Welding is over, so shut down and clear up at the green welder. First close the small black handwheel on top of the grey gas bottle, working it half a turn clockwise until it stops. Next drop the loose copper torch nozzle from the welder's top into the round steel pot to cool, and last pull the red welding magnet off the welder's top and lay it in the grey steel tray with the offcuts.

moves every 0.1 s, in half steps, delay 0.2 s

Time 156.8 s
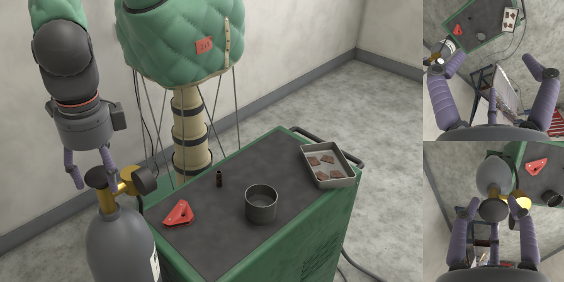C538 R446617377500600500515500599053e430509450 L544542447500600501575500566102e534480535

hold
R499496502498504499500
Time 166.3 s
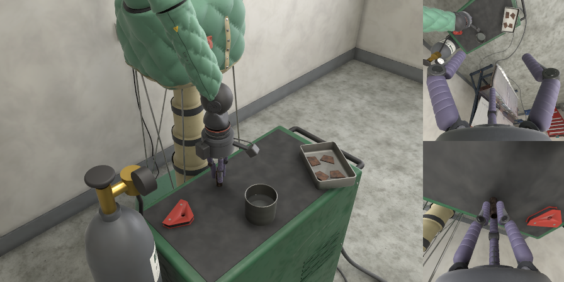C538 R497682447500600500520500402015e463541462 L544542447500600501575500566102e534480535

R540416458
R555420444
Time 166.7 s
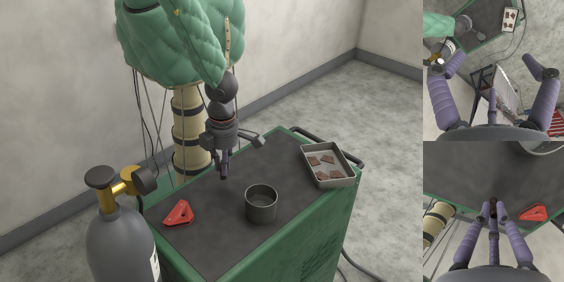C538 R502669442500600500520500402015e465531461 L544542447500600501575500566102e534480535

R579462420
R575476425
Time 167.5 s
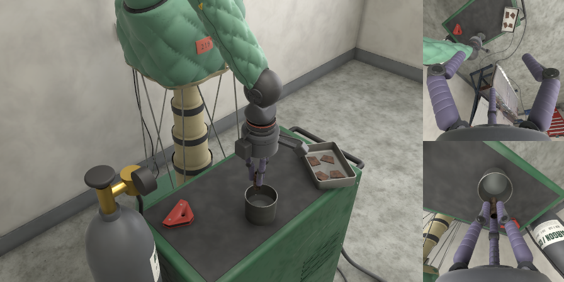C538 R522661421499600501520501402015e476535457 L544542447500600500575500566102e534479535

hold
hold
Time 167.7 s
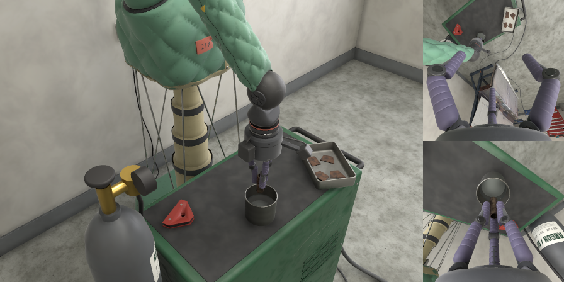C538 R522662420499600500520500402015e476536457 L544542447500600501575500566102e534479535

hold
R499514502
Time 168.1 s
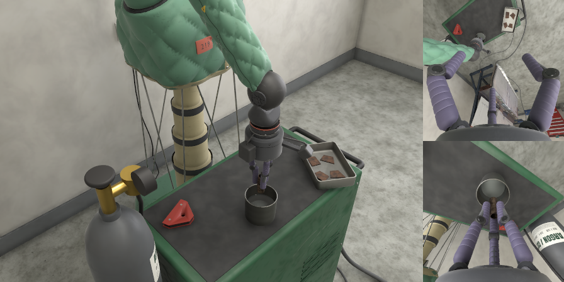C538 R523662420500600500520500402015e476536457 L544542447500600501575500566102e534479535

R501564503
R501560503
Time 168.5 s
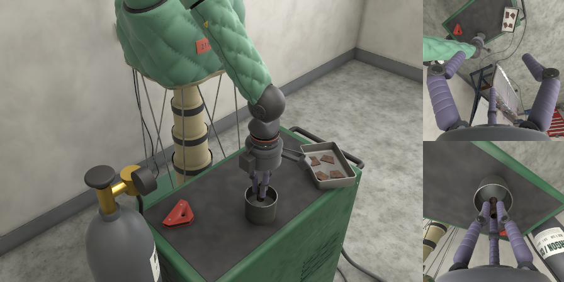C538 R523671420499600500520500402015e477542456 L544542447500600501575500566102e534480535

hold
hold
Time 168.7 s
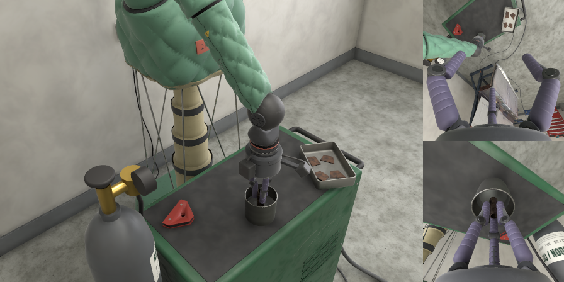C538 R523675420500600500520500402015e478547456 L544542447500600501575500566102e534479535

hold
hold
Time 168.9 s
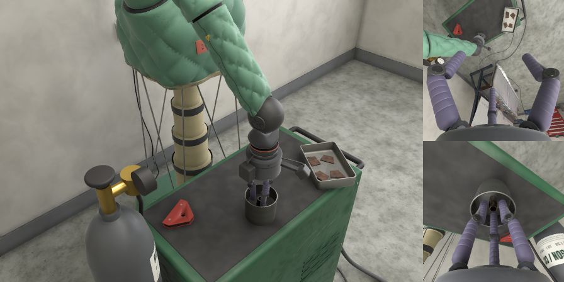C538 R523676420500600500520500402027e478549456 L544542447500600500575500566102e534479535

hold
hold
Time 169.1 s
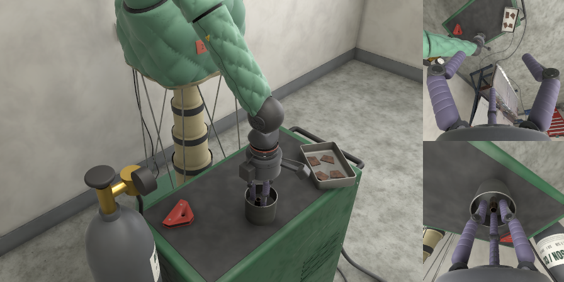C538 R523676420500600500520500402027e478549456 L544542447500600501575500566102e534479535

R499484504
R499470504
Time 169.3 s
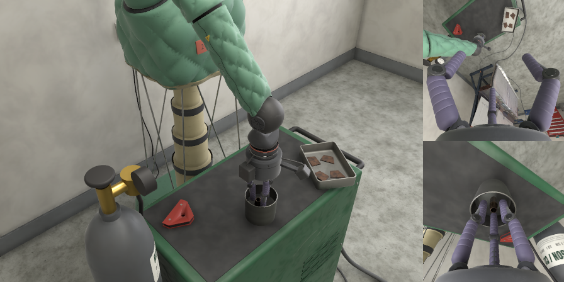C538 R523676420500600500520500402027e478549456 L544542447500600501575500566102e534479535

R497444503
R492422503500502500505
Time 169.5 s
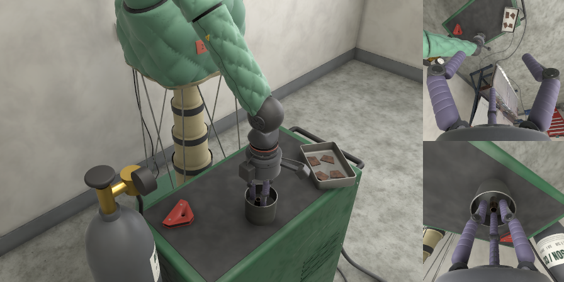C538 R523675420500600499520499402027e478547456 L544542447500600501575500566102e534480535

R480402501
R464398503502504501513
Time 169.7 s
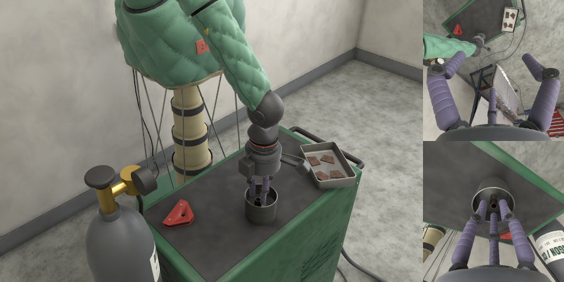C538 R523670420500600499520499402027e477543456 L544542447500600501575500566102e534479535

R442414500502506501500
R420438500502506501524
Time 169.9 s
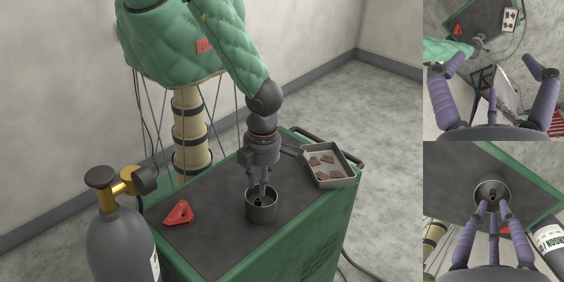C538 R520662420500600499519499402027e474535457 L544542447500600501575500566102e534479535

R401474499500508500500
R389504499500510500514
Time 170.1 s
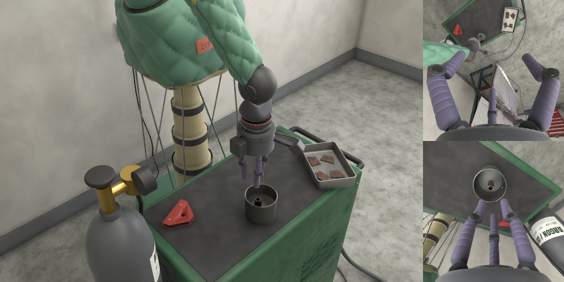C538 R515656419500600500517500401047e470529457 L544542447500600501575500566102e534480535

R382532500500512500500
R380548499500512500512
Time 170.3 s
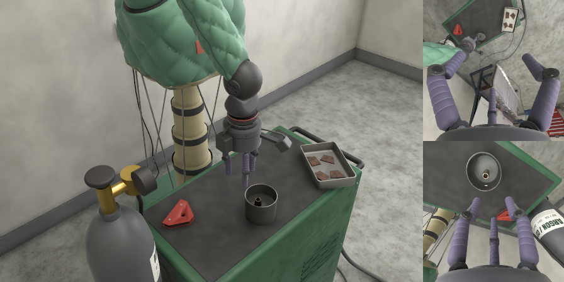C538 R506656419500600500515499401058e464527456 L544542447500600501575500566102e534480535

R380560499500510500500
R383564501500510500509
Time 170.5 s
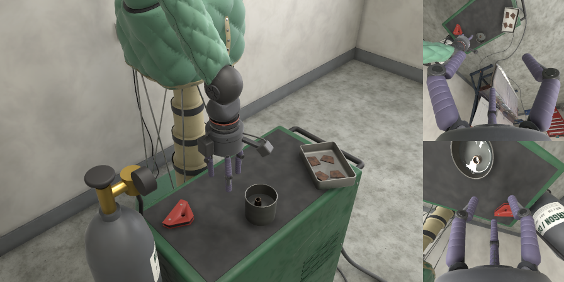C538 R499658419500600500512500401063e461527456 L544542447500600501575500566102e534480535

R392562502499510502500
R405556501499508502503
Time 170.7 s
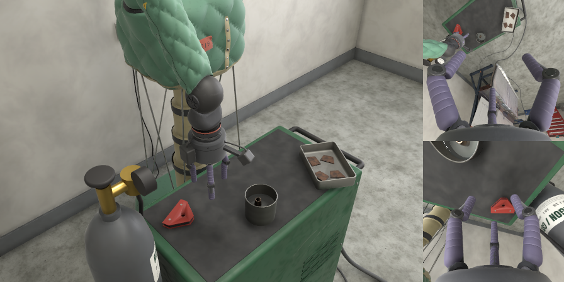C538 R488665418501600500509500400077e453531454 L544542447500600501575500566102e534480535

R426542501499506502500
R448530501500504500500
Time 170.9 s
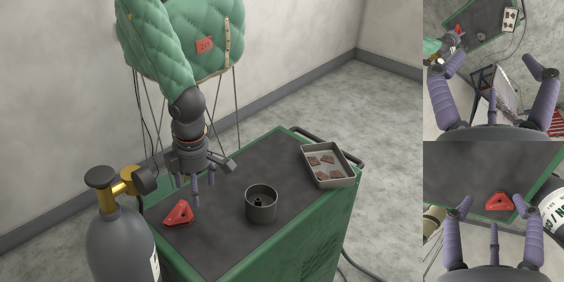C538 R479670418500600500506500400080e449534453 L544542447500600501575500566102e534480535

R470514501
R484506502
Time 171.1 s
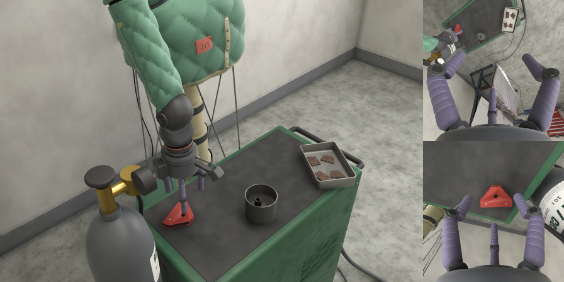C538 R475672418500600500505500400080e447535453 L544542447500600500575500566102e534480535

hold
hold
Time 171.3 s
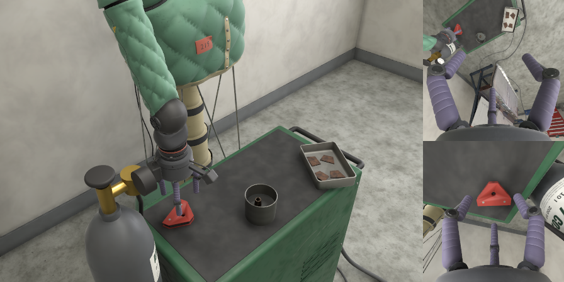C538 R473674418500600500504500400080e445537452 L544542447500600501575500566102e534480535

hold
R501516503
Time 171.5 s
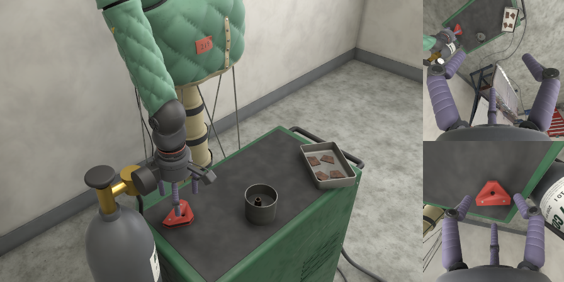C538 R472674418500600500504500400080e445537452 L544542447500600501575500566102e534480535

R503536503
R503558503499502502500
R503566503
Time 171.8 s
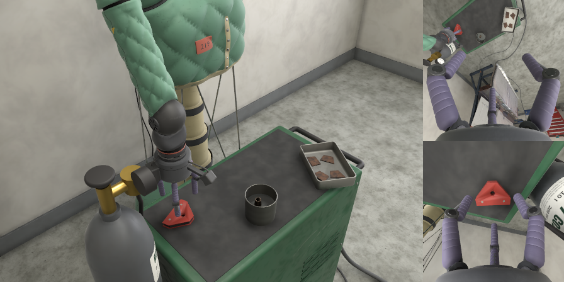C538 R472675418500600500504500400080e445539452 L544542447500600501575500566102e534480535

R503562503
R503552503
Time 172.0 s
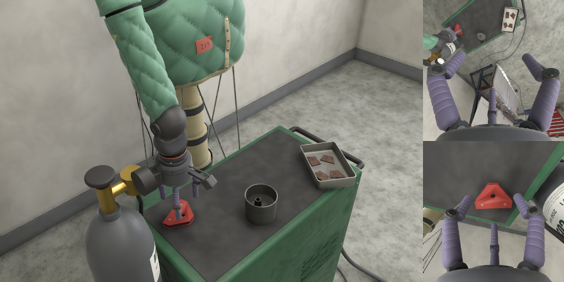C538 R473680418500600500504500400080e446544452 L544542447500600500575500566102e534480535

R501532503
hold
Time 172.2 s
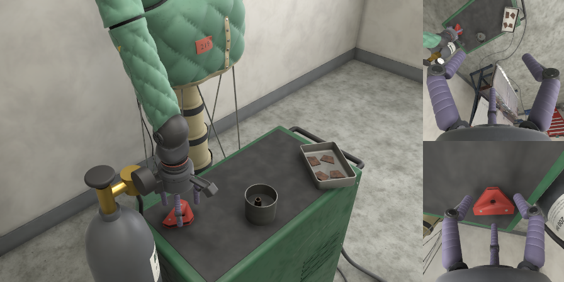C538 R473686418500600500503500400080e447549451 L544542447500600501575500566102e534480535

hold
R501498503498500499464
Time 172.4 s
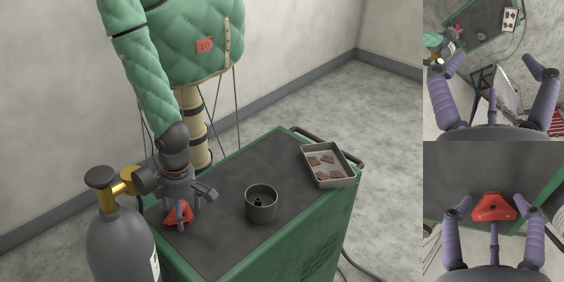C538 R473689418500600500503500400080e447551451 L544542447500600500575500566102e534479535

hold
hold
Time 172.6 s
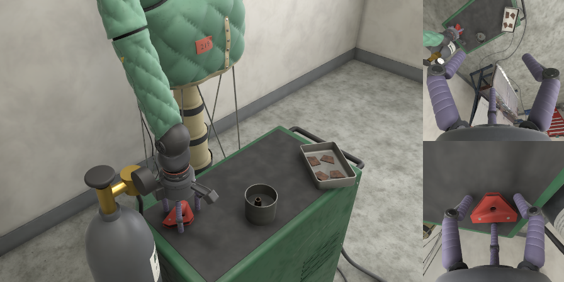C538 R473689418500600500503500400080e447551451 L544542447500600500575500566102e534479535

hold
hold
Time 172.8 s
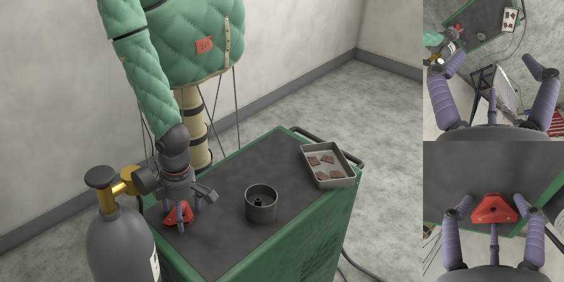C538 R473689418500600500503500400080e447551452 L544542447500600501575500566102e534480535

hold
hold
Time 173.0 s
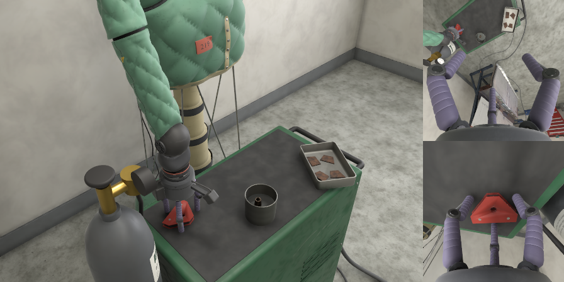C538 R473689418500600499503499400062e447551452 L544542447500600501575500566102e534480535

hold
R501494503
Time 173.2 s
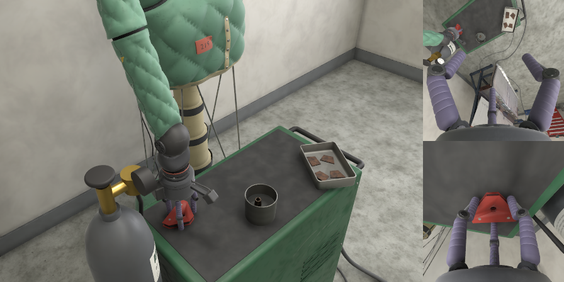C538 R473689418500600500503500400057e447551452 L544542447500600501575500566102e534480535

R501488503
R501480503e499484491
R501468503
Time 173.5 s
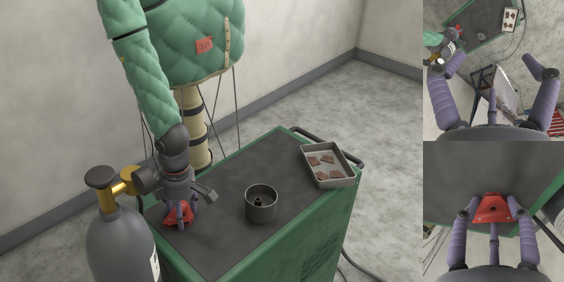C538 R473689418500600500503500400057e447551452 L544542447500600501575500566102e534480535

R501456503
R505444504500498500500
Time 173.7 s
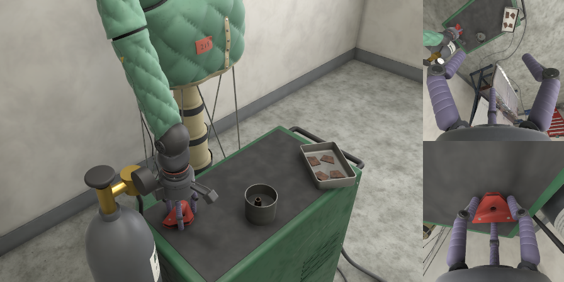C538 R473689418500600500503500400057e447551451 L544542447500600501575500566102e534480535

R508448507
R520442510502496501500
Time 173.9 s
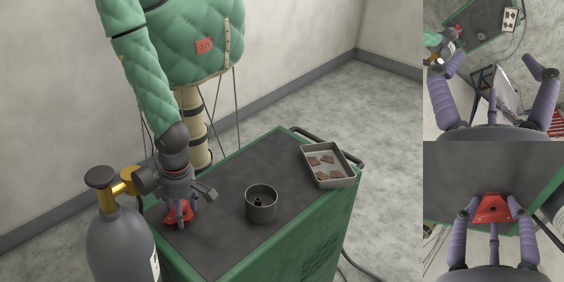C538 R473685418500600499503499400057e447546451 L544542447500600501575500566102e534479535

R533430513500494500500
R558422527500490500500
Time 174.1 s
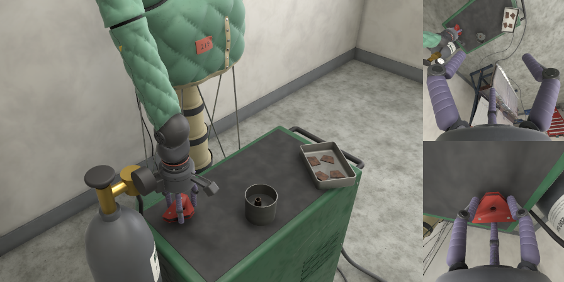C538 R474682419500600499504499400057e447543451 L544542448500600500575500566102e534480535

R581422539500486500500
R606436548500482500500
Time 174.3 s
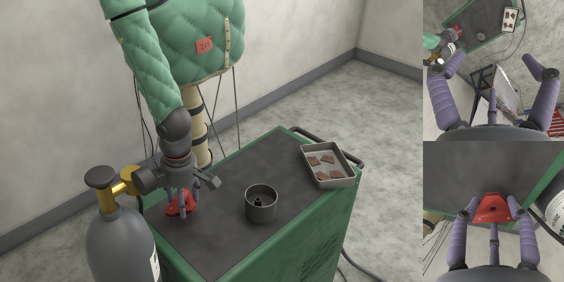C538 R477677419500600500506500400057e449537453 L544542447500600501575500566102e534480535

R622454555500478500500
R633472561500476500500
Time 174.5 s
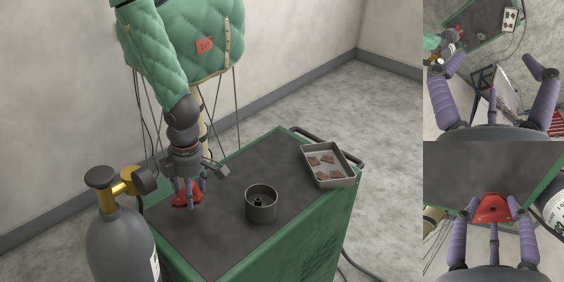C538 R483671422500600499510499400057e453533455 L544542447500600501575500566102e534480535

R637482561500476500500
R640488564500474500500
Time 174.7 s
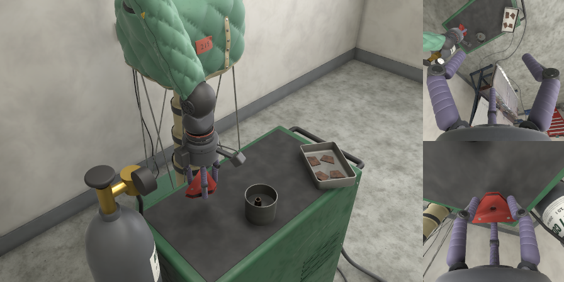C538 R493668427500600499516500401057e459532457 L544542447500600501575500566102e534480535

R642490565500474500500
R643492563500474500500
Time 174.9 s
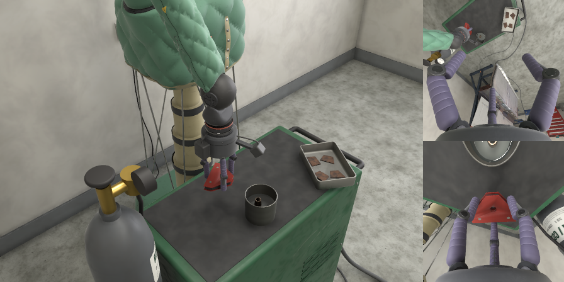C538 R504667431499600500522500402057e467532459 L544542447500600501575500566102e534480535

R643494563500474500500
R641498563501474498500
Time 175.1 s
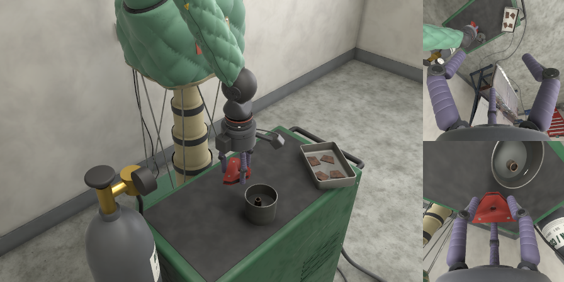C538 R515666436499600500529500404057e474533462 L544542447500600501575500566102e534480535

R642502565501476498500
R640506564499476497500
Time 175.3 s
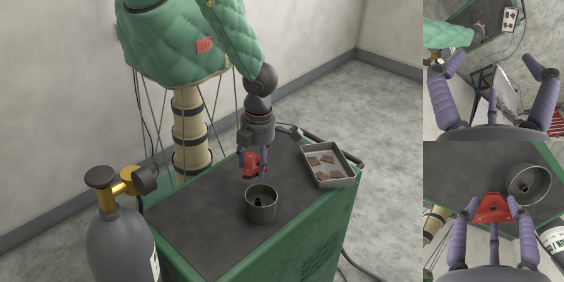C538 R524666440499600500534500406057e478534463 L544542447500600501575500566102e534480535

R640512564499476497500
R638520564498474499500
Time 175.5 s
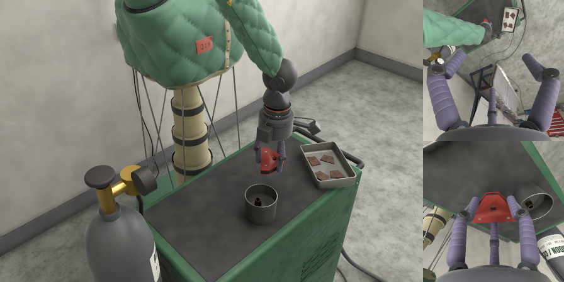C538 R535667444499600500541500409057e486536466 L544542447500600501575500566102e534480535

R635528560500476500500
R624534556500478500500
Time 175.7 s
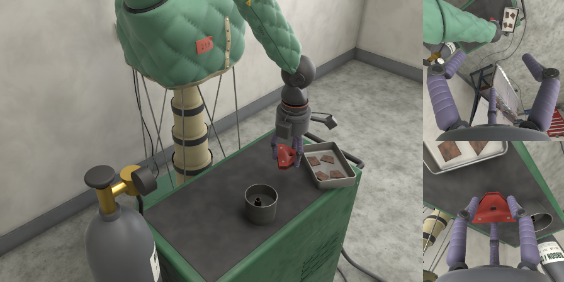C538 R549668450499600500548500412057e497542472 L544542447500600501575500566102e534480535

R607534549501480498500
R581528539499484497500
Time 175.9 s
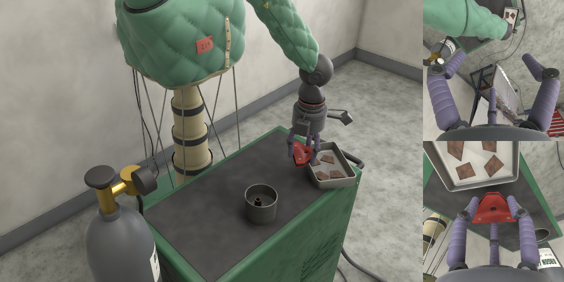C538 R557670454499600499553500415057e501545475 L544542447500600500575500566102e534480535

R558520527
R533510515499494497500
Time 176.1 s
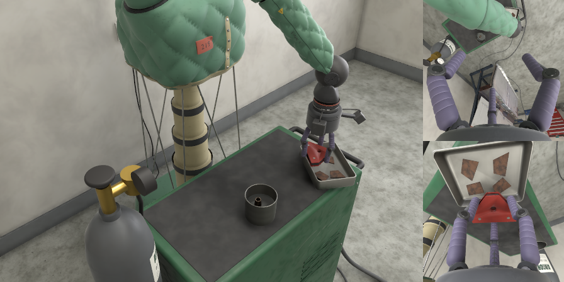C538 R567673458499600500558500418057e507551479 L544542447500600500575500566102e534480535

hold
hold
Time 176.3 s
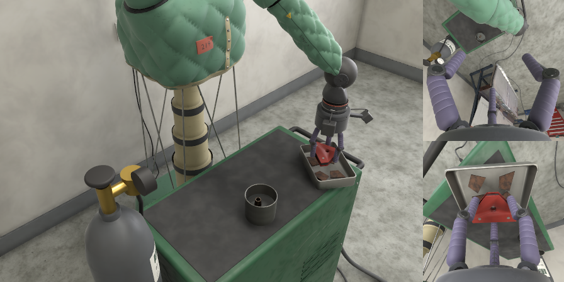C538 R573676461499600499561500421057e511557483 L544542447500600500575500566102e534480535

hold
hold
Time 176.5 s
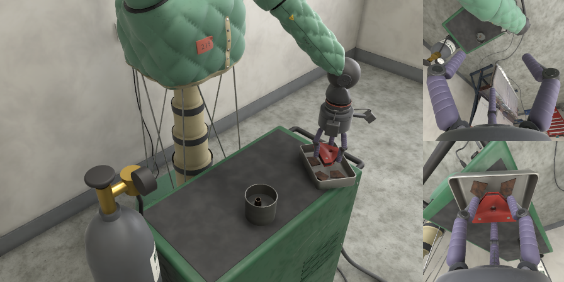C538 R574676461500600499561500421057e511558483 L544542447500600500575500566102e534480535

hold
hold
R497496501
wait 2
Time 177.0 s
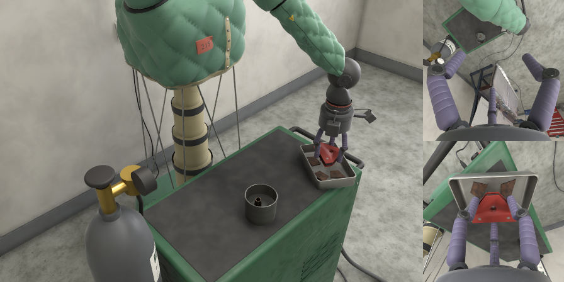C538 R574677461500600499562499421057e511558483 L544542447500600500575500566102e534480535

R497518501
R497542501
R497558501502500501500
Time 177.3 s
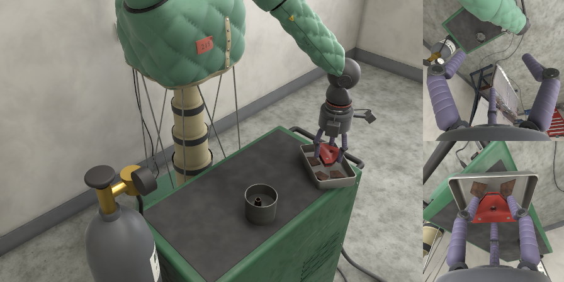C538 R574677461500600499562499421057e511558483 L544542447500600500575500566102e534480535

R500560500502500501510
R500540500500500500509
